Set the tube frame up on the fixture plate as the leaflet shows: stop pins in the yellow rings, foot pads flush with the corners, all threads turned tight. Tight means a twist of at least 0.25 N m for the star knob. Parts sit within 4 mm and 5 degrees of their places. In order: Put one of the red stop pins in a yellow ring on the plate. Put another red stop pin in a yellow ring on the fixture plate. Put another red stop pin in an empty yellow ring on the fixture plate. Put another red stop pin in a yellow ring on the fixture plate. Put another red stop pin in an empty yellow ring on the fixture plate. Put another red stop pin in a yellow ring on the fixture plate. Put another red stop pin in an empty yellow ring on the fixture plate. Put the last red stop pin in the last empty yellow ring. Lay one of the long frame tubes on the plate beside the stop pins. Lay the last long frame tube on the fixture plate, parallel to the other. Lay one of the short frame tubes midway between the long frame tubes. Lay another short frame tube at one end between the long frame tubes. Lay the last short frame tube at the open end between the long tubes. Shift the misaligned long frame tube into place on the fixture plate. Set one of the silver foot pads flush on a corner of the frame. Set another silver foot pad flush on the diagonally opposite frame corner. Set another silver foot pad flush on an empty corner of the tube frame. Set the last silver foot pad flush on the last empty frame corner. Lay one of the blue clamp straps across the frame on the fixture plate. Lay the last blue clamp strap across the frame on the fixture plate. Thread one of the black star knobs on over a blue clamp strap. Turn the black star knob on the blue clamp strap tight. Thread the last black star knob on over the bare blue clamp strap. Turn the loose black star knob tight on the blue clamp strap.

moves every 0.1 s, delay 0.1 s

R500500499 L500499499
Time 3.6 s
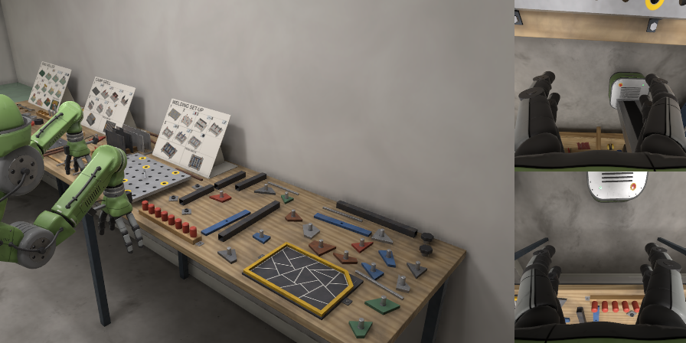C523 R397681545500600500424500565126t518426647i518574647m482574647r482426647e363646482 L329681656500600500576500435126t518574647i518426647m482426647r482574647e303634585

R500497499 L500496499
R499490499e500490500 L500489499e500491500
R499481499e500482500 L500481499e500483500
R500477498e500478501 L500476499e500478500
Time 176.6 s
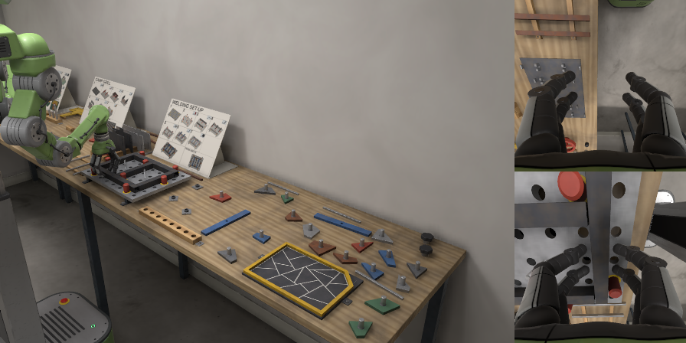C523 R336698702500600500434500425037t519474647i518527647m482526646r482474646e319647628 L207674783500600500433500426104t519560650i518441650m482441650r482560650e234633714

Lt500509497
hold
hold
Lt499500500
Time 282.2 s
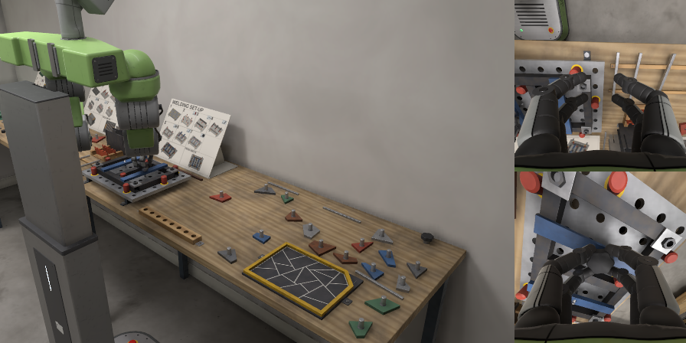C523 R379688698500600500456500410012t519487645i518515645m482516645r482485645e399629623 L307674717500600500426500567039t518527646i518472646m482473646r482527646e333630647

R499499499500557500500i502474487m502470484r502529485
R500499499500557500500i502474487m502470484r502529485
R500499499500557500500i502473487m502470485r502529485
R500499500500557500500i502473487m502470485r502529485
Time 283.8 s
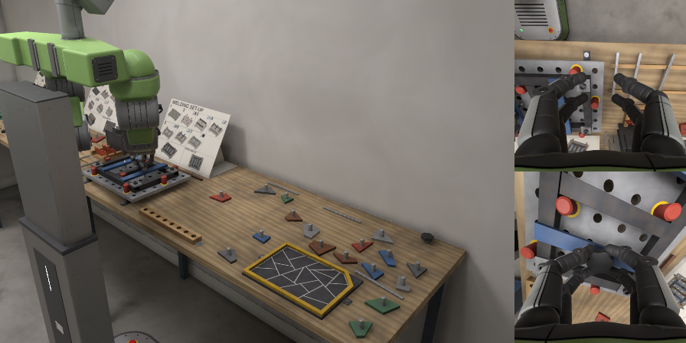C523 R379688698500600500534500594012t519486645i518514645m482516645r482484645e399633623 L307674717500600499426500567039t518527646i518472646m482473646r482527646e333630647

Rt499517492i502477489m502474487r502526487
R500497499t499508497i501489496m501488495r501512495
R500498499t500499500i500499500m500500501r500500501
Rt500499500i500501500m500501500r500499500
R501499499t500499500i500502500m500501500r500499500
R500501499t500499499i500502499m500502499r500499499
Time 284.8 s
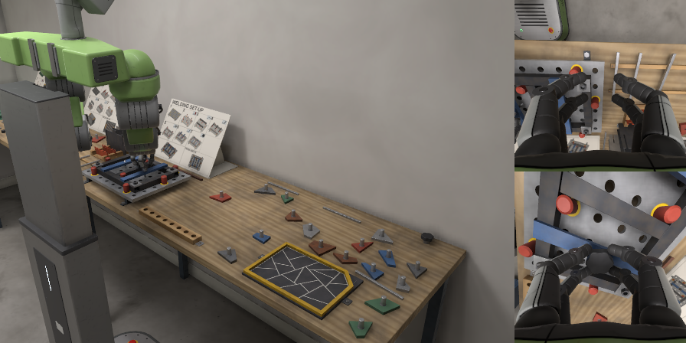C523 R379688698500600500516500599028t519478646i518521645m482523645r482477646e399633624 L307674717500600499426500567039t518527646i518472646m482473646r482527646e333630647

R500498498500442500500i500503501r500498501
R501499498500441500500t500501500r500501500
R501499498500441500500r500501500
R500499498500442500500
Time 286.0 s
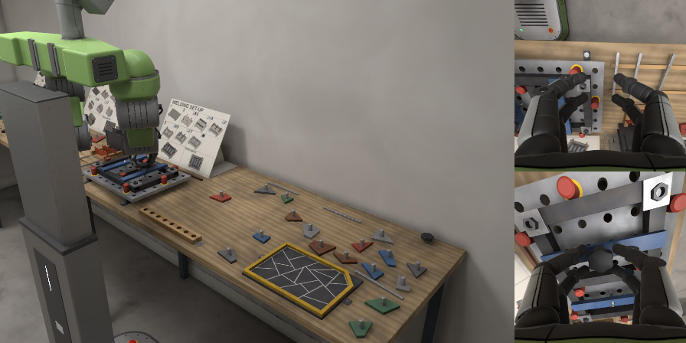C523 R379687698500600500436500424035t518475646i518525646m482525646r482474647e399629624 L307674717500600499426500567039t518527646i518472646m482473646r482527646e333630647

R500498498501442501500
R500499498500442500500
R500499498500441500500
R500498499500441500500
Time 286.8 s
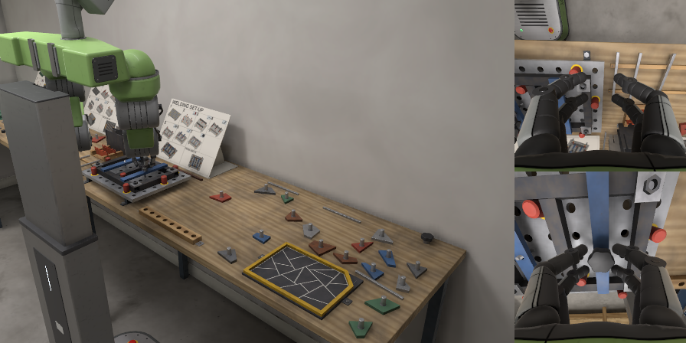C523 R379687698500600500586500449035t518475646i518525646m482525646r482474647e399624623 L307674717500600499426500567039t518527646i518472646m482473646r482527646e333630647

R501498498500442500500t500511500i500488500m500489500r500512500
R500499498500459500500t500511500m500489500r500511500
R500501498500483500500t500503499i500494498m500494498r500507498
Rt500509495i500483492m500483492r500518491
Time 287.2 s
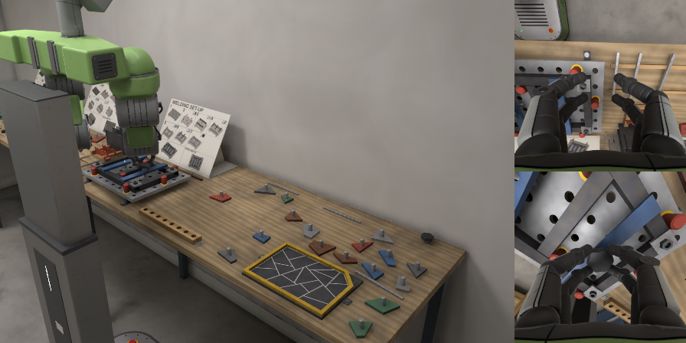C523 R379687698500600500599500516017t519484647i518517647m482518647r482482647e399621623 L307674717500600499426500567039t518527646i518472646m482473646r482527646e333630647

Rt500518490i500471484m500471484r500530483
R500499499500517500500
R500498499500541500500t499519491i500472485m500471485r500530484
R500498499501555500500t499520490i500470483m500469483r500532482
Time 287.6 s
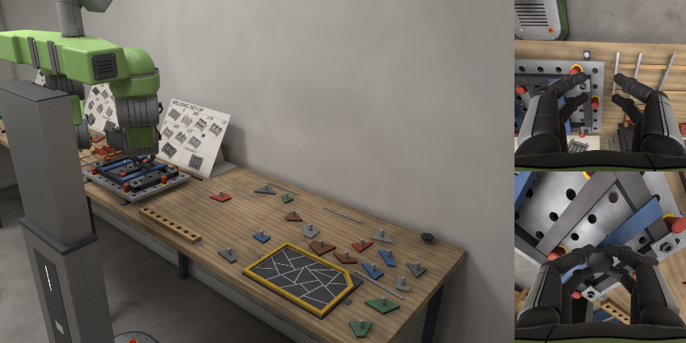C523 R379687698500600499600500498013t519485645i518514645m482516645r482484645e399622623 L307674717500600499426500567039t518527646i518472646m482473646r482527646e333630647

R500498499501558500500
R500498499500558500500
R500498499500558500500
R500498499500559500500
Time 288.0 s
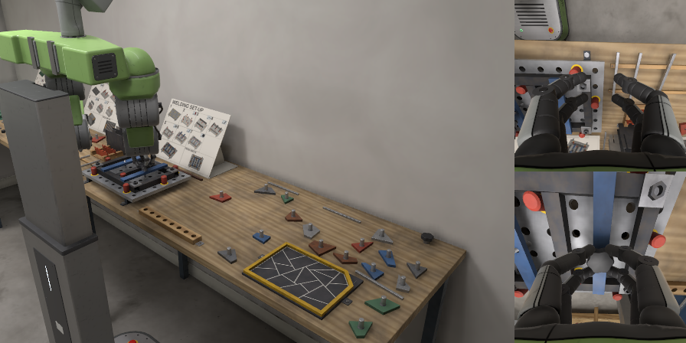C523 R379687698500600500564500423013t519486644i518514645m482516645r482485645e399625623 L307674717500600499426500567039t518527646i518472646m482473646r482527646e333630647

R500498499500558500500
R500498499500559500500
R500498499500559500500
R499498499500558500500
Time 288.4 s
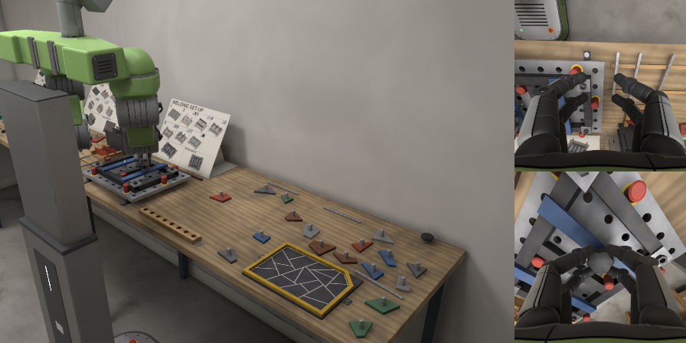C523 R379687698500600500482499402013t519486644i518515645m482516645r482485645e399628623 L307674717500600499426500567039t518527646i518472646m482473646r482527646e333630647

R499498499500558500500
R500498499500559500500
R500498499500559500500
R500498499500558499500
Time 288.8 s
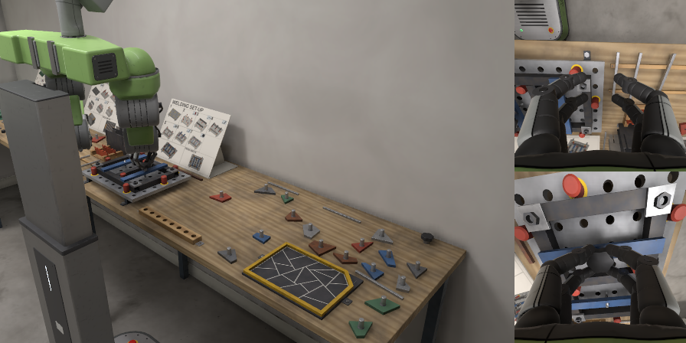C523 R379687698499600499414499450013t519486644i518515645m482516645r482485645e399630623 L307674717500600499426500567039t518527646i518472646m482473646r482527646e333630647

R500498500500558499500
R500498500501559500500
R500498500501559500500
R500498500500558500500
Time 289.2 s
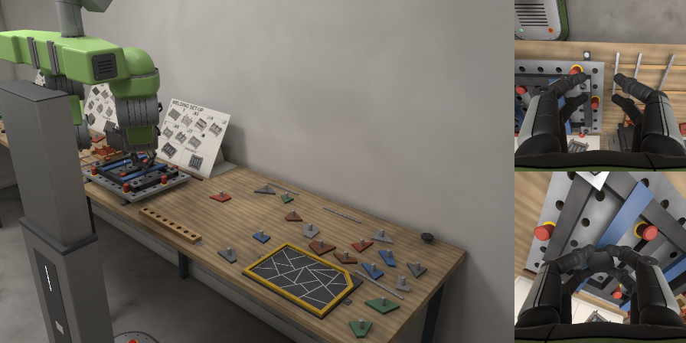C523 R379687698500600500406500534013t519486644i518514645m482516645r482485645e399631623 L307674717500600500426500567039t518527646i518472646m482473646r482527646e333630647

R500498500500558500500t499518491i500472485m500472485r500529484
R500498499500559500500t500508497i500487495m500486495r500514495
R500498499500559500500t500499500i500500501m500500501r500501500
R500498499500558500500i500501500m500501500r500499500
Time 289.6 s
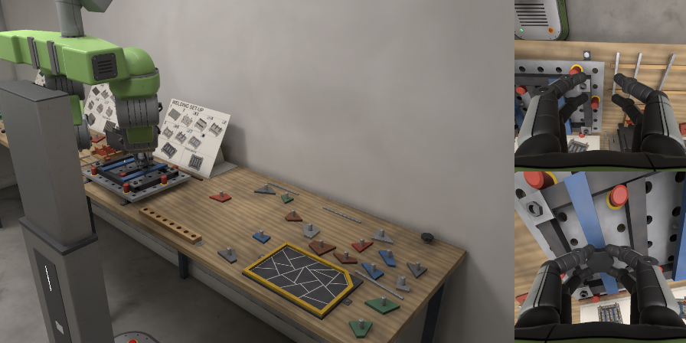C523 R379687698500600500465500594014t519485645i518515645m482516645r482484646e399631624 L307674717500600499426500567039t518527646i518472646m482473646r482527646e333630647

R501498499501558500500t500499500i500502500m500502500r500499500
R500499498501541500500t500499499i500502499m500502499r500499499
R500499498500518500500t500497499i500504499m500504499r500498499
Rt499494501i500508501m500507501r500494500
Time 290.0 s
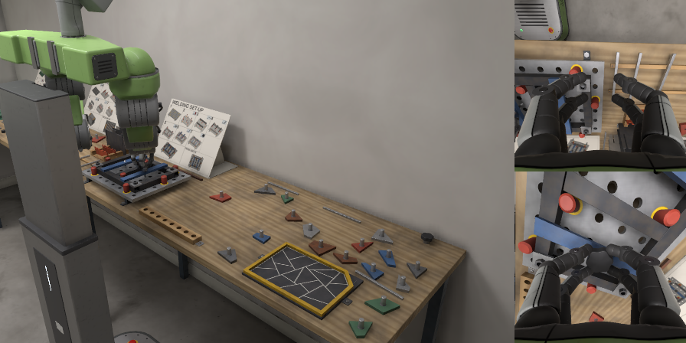C523 R379687698500600500532500595019t519482645i518517645m482519645r482481646e399632623 L307674717500600499426500567039t518527646i518472646m482473646r482527646e333630647

Rt499493501i500509501m500507501r500492500
R500499498500499500500t499495502i500506502m500504502r500493501
R500499498500483500500r500497501
R501499498500460500500r500500501
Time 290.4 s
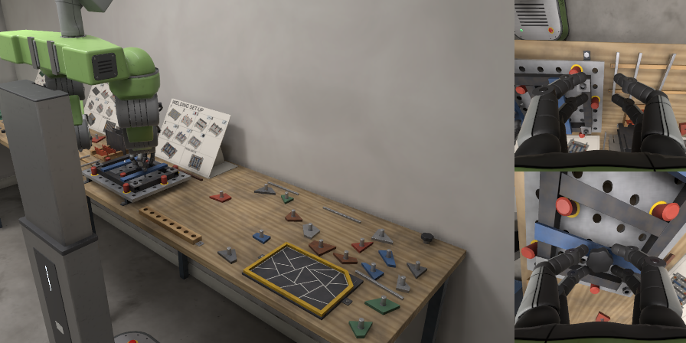C523 R379687698500600500530500595035t518475646i518525646m482525646r482474646e399632624 L307674717500600499426500567039t518527646i518472646m482473646r482527646e333630647

R501499498500446500500
R500499498500443500500
R500499499501443500500
R500499499500443500500
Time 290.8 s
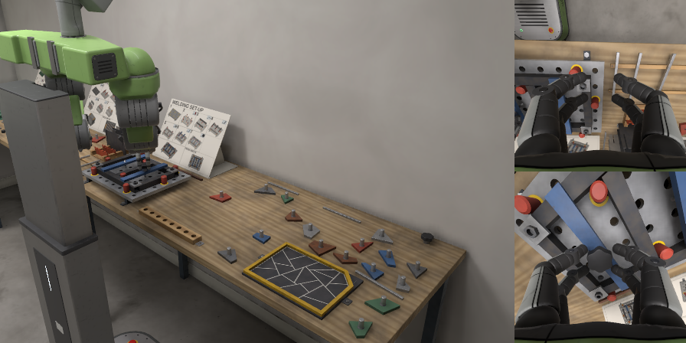C523 R379687698500600500455500589035t518475647i518526647m482525647r482474647e399631623 L307674717500600499426500567039t518527646i518472646m482473646r482527646e333630647

R500500498500442500500
R500499498500442500500
R500499498500443500500
R500498498500442500500
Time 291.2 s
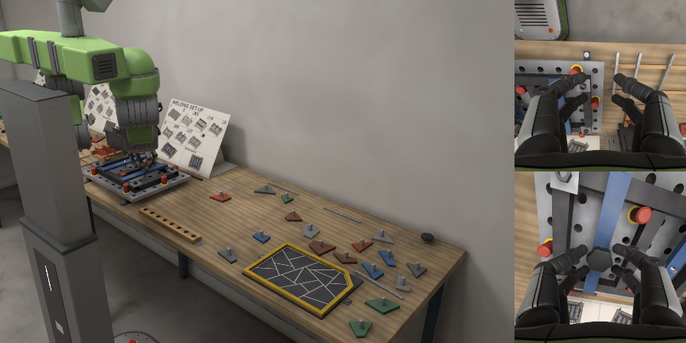C523 R379687698500600500403500524035t518475647i518526647m482525647r482474647e399630623 L307674717500600499426500567039t518527646i518472646m482473646r482527646e333630647

R501499498500443500500
R500499498500443500500
R500499498500442500500
R500499498500442500500
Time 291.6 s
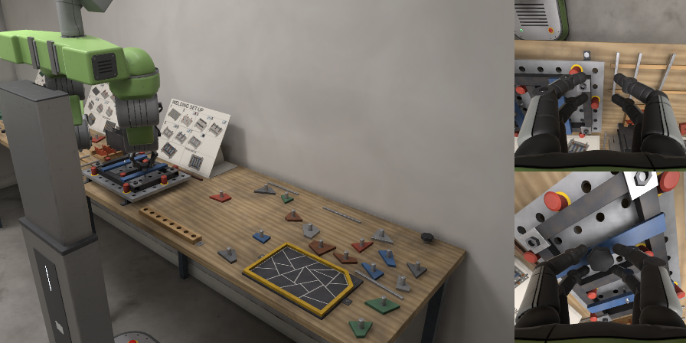C523 R379687698500600500418500442035t518475647i518526647m482525647r482474647e399629623 L307674717500600499426500567039t518527646i518472646m482473646r482527646e333630647

R501499499500443500500
R501499498500443500500
R500499498501443501500
R500499498501443501500
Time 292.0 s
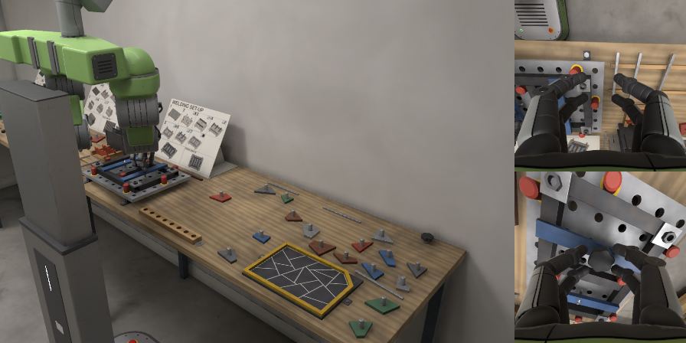C523 R379687698500600500490500401035t518475647i518526647m482525647r482474647e399627623 L307674717500600499426500567039t518527646i518472646m482473646r482527646e333630647

R500499498500442500500
R500499498500442500500
R500498499501443500500
R500499499501443500500t500501500i500498500m500499500r500501500
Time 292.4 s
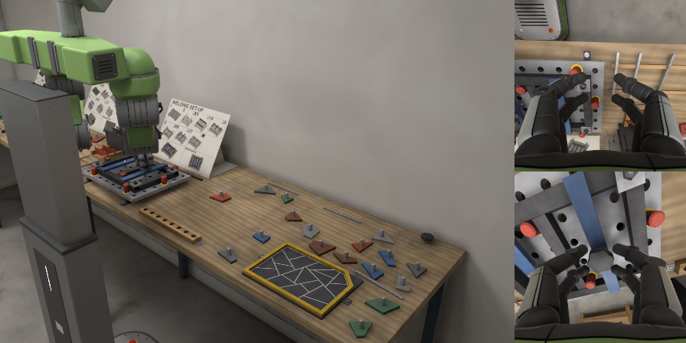C523 R379687698500600500568500427035t518475647i518526647m482525647r482474647e399625623 L307674717500600499426500567039t518527646i518472646m482473646r482527646e333630647

R500499498500442500500t500507500i500493500m500493500r500507500
R501499498500443500500t500512500i500487500m500488500r500512500
R501499498500460500500t500502499i500496499m500496499r500504499
R500499498500483500500t500508497i500487495m500487495r500513495
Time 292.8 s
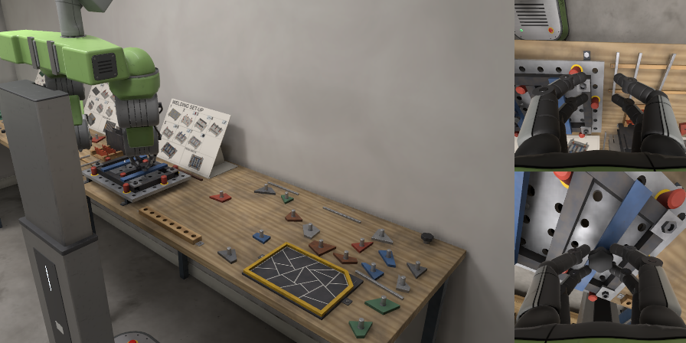C523 R379687698500600500600500501020t518482647i518518647m482519647r482481647e399622623 L307674717500600499426500567039t518527646i518472646m482473646r482527646e333630647

Rt500515493i500477489m500476489r500524489
Rt500518492i500476488m500475488r500526488
R500498499501517500500t500515493i500477489r500524489
R500498499501540500500i500478490m500477489
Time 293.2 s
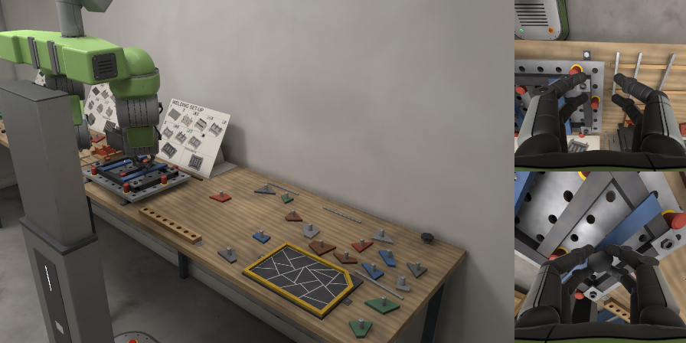C523 R379687698500600499600500505014t519485645i518515645m482516645r482483645e399623623 L307674717500600499426500567039t518527646i518472646m482473646r482527646e333630647

R500498499500554500500t499515494i500476489m500475488r500526488
R500498499500557500500t499517492i500473486m500472485r500529485
R500498499500557500500t499520490i500469483m500468482r500533482
R500498499500557500500i500470484m500468483r500532483
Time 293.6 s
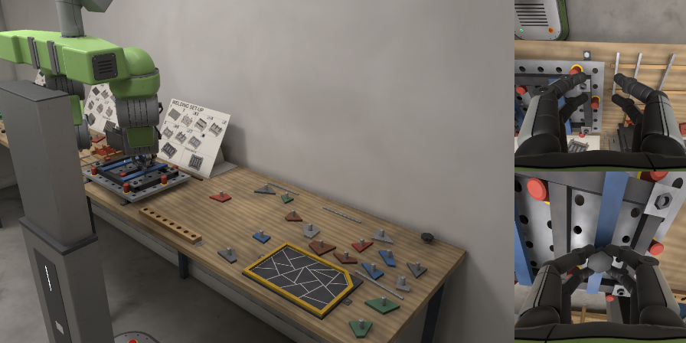C523 R379687698500600500575500434013t519486645i518515645m482516645r482483645e399625623 L307674717500600499426500567039t518527646i518472646m482473646r482527646e333630647

R500498499500558500500t499518491m500469483r500531483
R500498499501558499500i500471484
R500498499501558499500m500470484r500530484
R500498499500557500500
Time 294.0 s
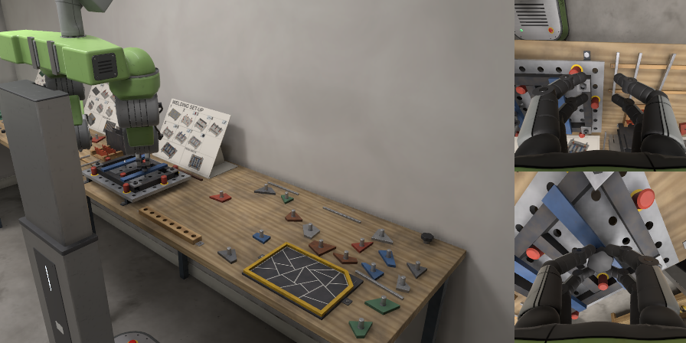C523 R379687698500600500499500400013t519486645i518515645m482516645r482484645e399628623 L307674717500600499426500567039t518527646i518472646m482473646r482527646e333630647

R500498499500558500500
R500498499500558500500
R500498499500558500500
R500498499500557500500
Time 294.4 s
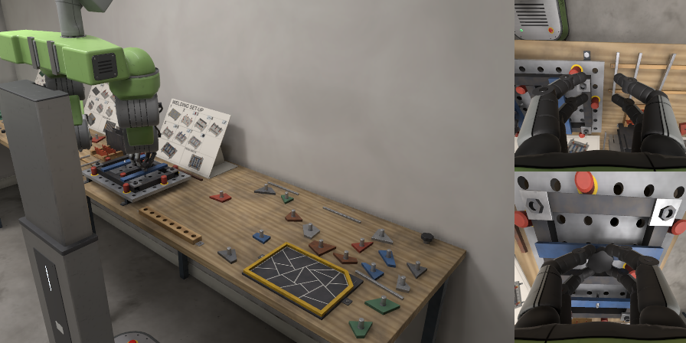C523 R379687698499600500423499436013t519486645i518515645m482516645r482484645e400630623 L307674717500600499426500567039t518527646i518472646m482473646r482527646e333630647

R500498499500557499500
R500498500500558499500
R500498500500558500500t499517491i500472485
R500498499500557500500
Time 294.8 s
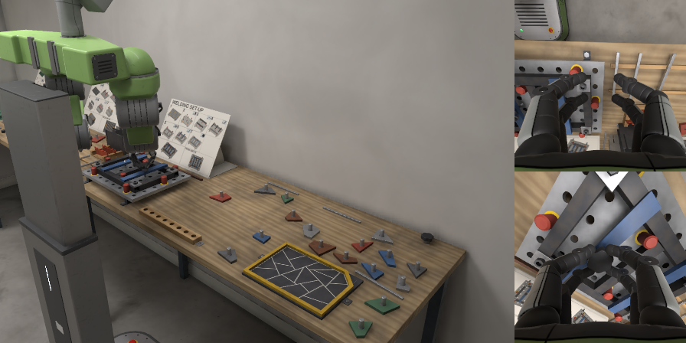C523 R379687698500600500401500515013t519486645i518515645m482516645r482484645e399631623 L307674717500600499426500567039t518527646i518472646m482473646r482527646e333630647

R500498499500557500500
R500498499500558500500t499516493i501474487m501473486r501527486
R500498499500558500500t500507497i500488495m500487495r500513495
R500498499500558500500t500500499i500501500m500500501r500501500
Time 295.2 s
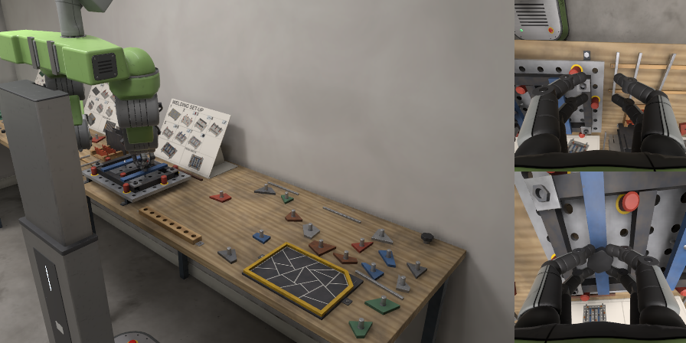C523 R379687698500600500447500585013t519486645i518515645m482516645r482483645e399632623 L307674717500600499426500567039t518527646i518472646m482473646r482527646e333630647

R501498499500558500500t500499500m500501500r500499500
R501498499500557500500t500499500i500502500m500502500
R500499498500540500500t500499500i500502500r500499500
R500499498500517500500t500498500i500503500m500503500r500497500
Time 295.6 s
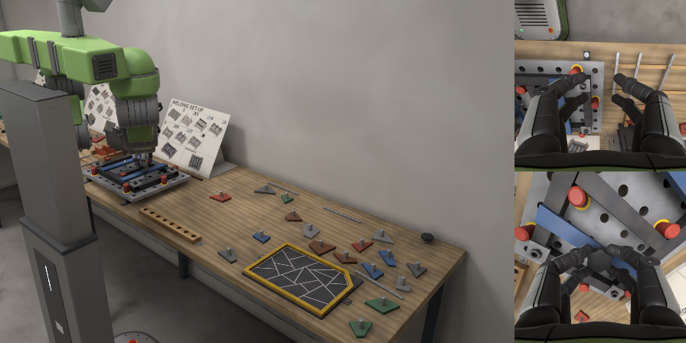C523 R379687698500600500526500597019t519482646i518517645m482518646r482481646e399632624 L307674717500600499426500567039t518527646i518472646m482473646r482527646e333630647

R500499498500504500500t499494500i500507500m500506500r500494500
Rt499493501i500506501r500493501
Rt499495501i500505501m500505501r500496501
hold
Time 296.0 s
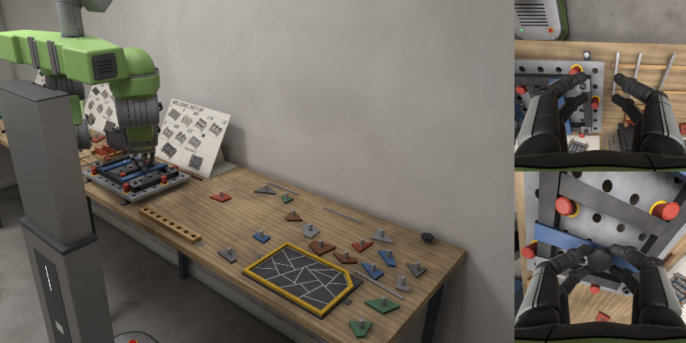C523 R379687698500600500533500594031t519476646i518523646m482523646r482475646e399632624 L307674717500600499426500567039t518527646i518472646m482473646r482527646e333630647

R500499498500482500500
R500499498501458500500
R500500498500444501500
R501499498500440500500
